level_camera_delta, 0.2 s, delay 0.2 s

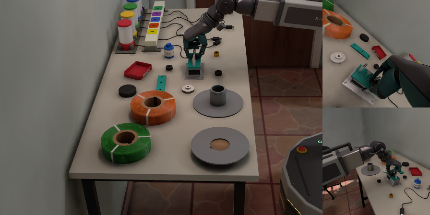R 67 886 1602, 0 100 0, -100 0 9, 8, tips 15 31 122, 15 70 122, 6 37 87, -9 31 78, -18 32 70. Base. Camera 954, -4 57 82, 100 6 0

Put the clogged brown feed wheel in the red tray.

R500500500500500500492t504530486i505469492m500497494r500499494l503499494 B500500500
